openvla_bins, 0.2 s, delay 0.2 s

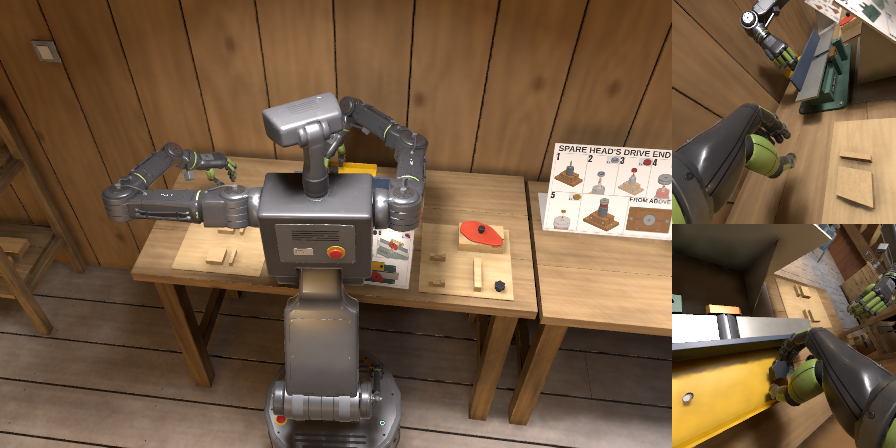R -7 -195 2080, 7 67 74, -77 51 -39, 47, tips 15 16 125, 24 77 125, 6 78 125, -10 40 66, -22 39 59. L -366 -145 2015, 27 58 77, -85 51 -9, 24, tips 15 -27 124, 21 -66 126, 5 -66 125, -13 -67 121, -27 -68 110. Base. Camera 1501, -3 -70 -72

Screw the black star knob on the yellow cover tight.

128 128 128 128 128 128 83 128 131 128 128 125 128 128 125 128 128 128 128 128 128 128 128 128 128 128 128 128 65 128 128 128 128 128 128 128 128 128 128 128 128 128 128 128 128 128 128
